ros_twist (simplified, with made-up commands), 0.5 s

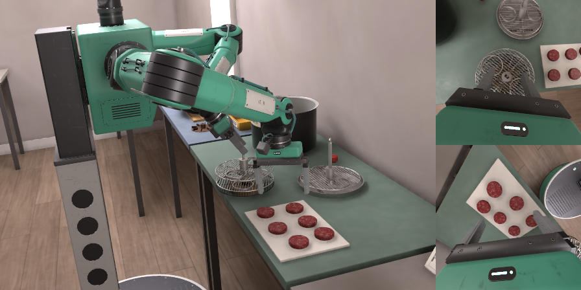R 395 -467 135, 5 -6 -100, -82 56 -8, 110. L 390 -154 148, 55 -13 -82, -24 -97 -1, 60. Base. Camera -40 -1515 677, 23 91 -34, 96 -28 -8

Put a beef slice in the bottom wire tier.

right_twist: {linear: {x: 0.023, y: 0.010, z: -0.072}, angular: {x: 0.07, y: 0.04, z: -0.02}}
right_gripper: {position: 0.110}
left_twist: {linear: {x: 0.000, y: 0.000, z: 0.000}, angular: {x: 0.00, y: 0.00, z: 0.00}}
left_gripper: {position: 0.060}
cmd_vel: {linear: {x: 0.000, y: 0.000}, angular: {z: 0.000}}
